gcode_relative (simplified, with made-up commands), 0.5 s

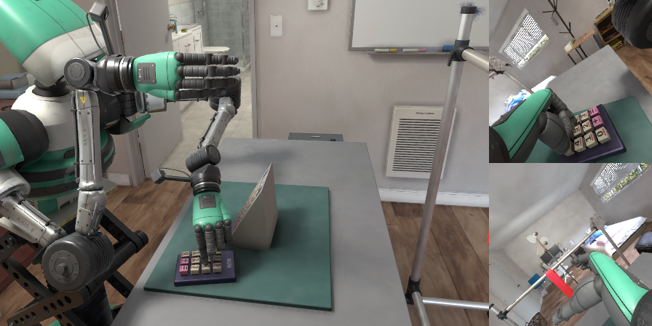R 498 8 440, 55 83 -13, 84 -53 15, 96, tips 15 -12 123, 21 106 124, 4 106 125, -13 107 122, -28 104 102. L 484 -58 54, 16 -25 -96, -54 79 -29, 0, tips 21 -44 80, 17 -46 124, 6 -43 74, -10 -40 66, -22 -39 59. Camera 837 -592 575, -39 81 -43, 91 42 -4

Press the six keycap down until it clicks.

T1 G91 G1 X-0.4 Y0.4 Z0.1
T2 G91 G1 X-0.6 Y-0.1 Z-5.1
T2 M100 (index) 0.4 -1.6 0.2
